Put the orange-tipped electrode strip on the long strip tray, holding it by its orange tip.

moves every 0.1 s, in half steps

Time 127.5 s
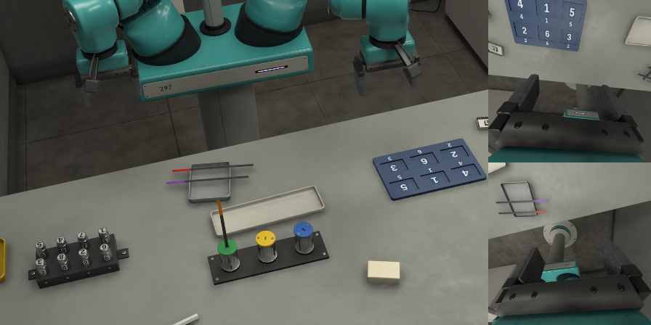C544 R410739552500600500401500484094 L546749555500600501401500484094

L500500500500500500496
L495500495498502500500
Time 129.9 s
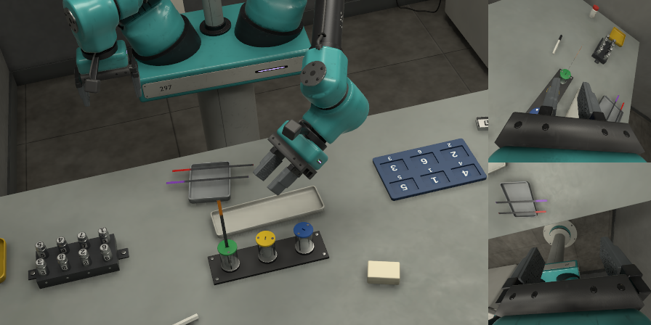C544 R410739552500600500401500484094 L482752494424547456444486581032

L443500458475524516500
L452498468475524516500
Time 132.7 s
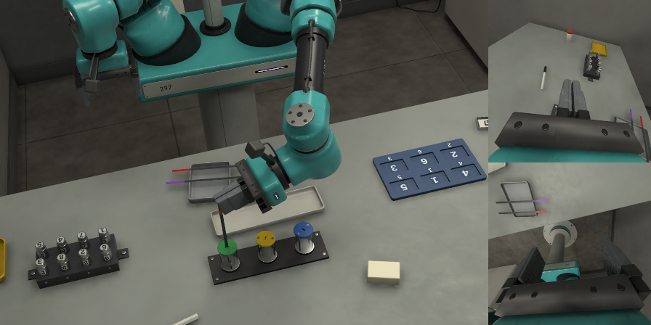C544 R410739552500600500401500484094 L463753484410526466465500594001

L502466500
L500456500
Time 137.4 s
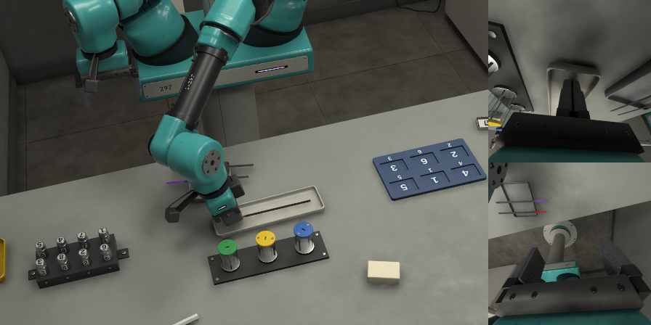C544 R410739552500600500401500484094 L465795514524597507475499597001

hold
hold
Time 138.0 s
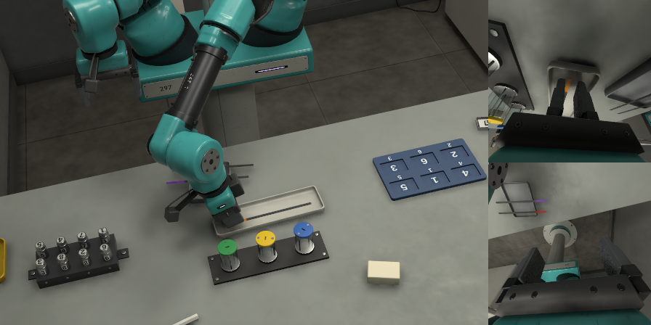C544 R410739552500600500401500484094 L465794514525597507475500597018

L503458503
L510438506500500500514
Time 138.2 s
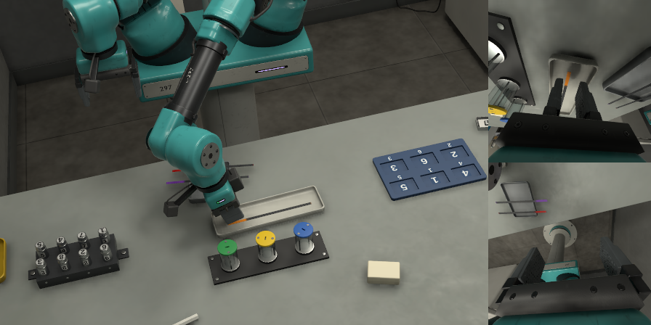C544 R410739552500600500401500484094 L465790514525597507475500597024

L519422510
L526416514500500500519
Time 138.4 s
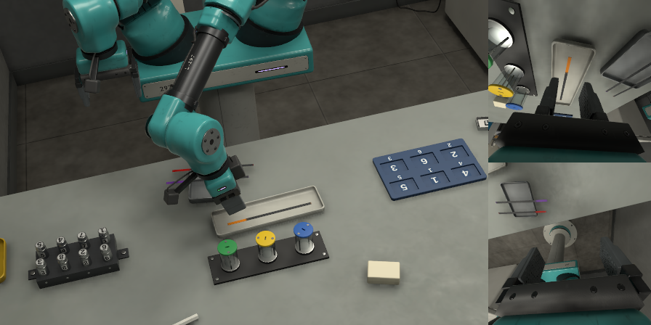C544 R410739552500600500401500484094 L467784515525597507475500597037

L533418519
L531432517500500500515
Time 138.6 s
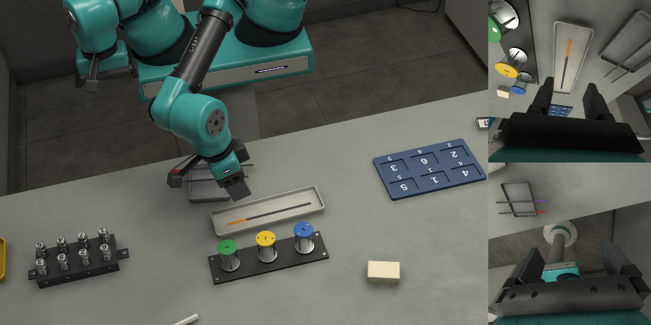C544 R410739552500600500401500484094 L470774516525597507475500597051

L524456513
L514478507
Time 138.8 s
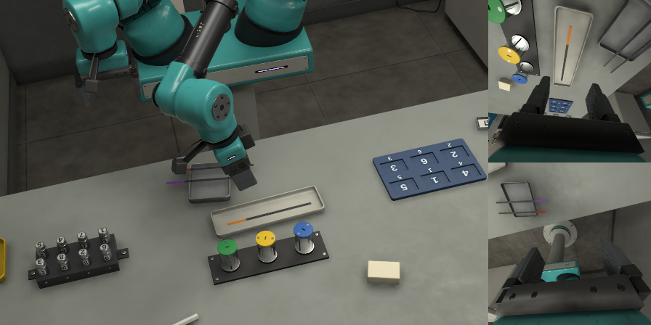C544 R410739552500600500401500484094 L473767518525597506475500597062

L507490503
hold
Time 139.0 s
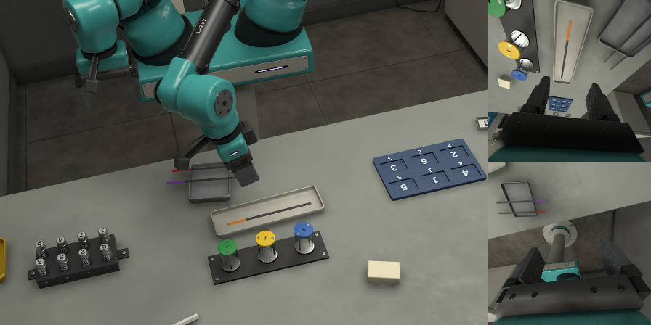C544 R410739552500600500401500484094 L474766519525597507475500597062

hold
hold
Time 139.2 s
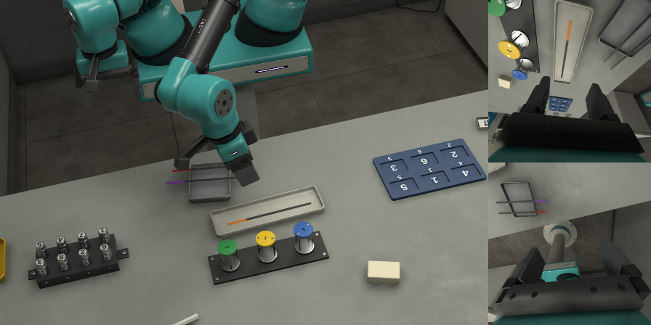C544 R410739552500600500401500484094 L474765519525597507475500597062

hold
hold
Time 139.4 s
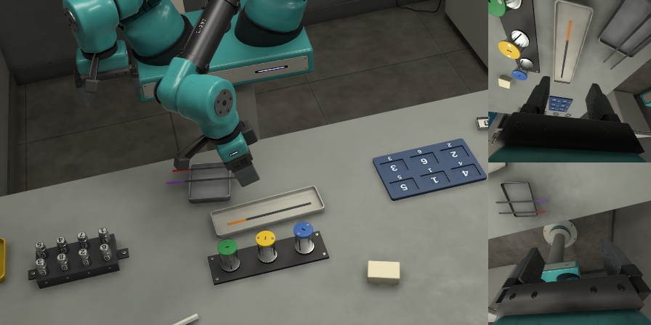C544 R410739552500600500401500484094 L474765519525597507475500597062

hold
hold
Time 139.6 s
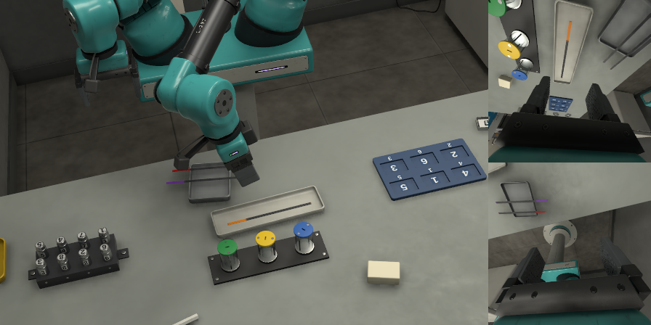C544 R410739552500600500401500484094 L474765519525597507475500597062

hold
hold
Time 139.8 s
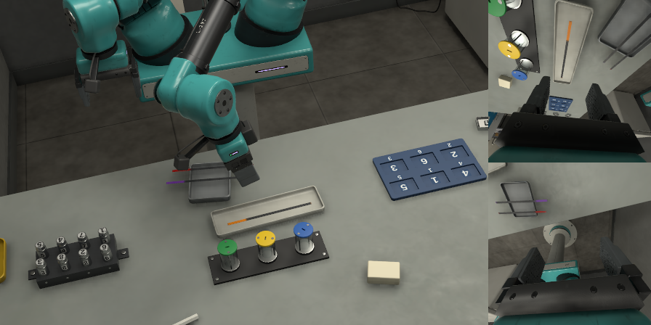C544 R410739552500600500401500484094 L474765519525597507475500597062

done
